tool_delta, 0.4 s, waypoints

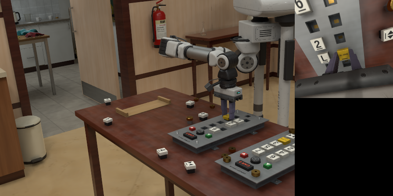R 284 533 1368, 0 100 0, -55 0 84, 29. Base. Camera 585, -2 30 95, 100 8 0

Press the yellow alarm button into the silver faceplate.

R500500516500500500490 B500500500
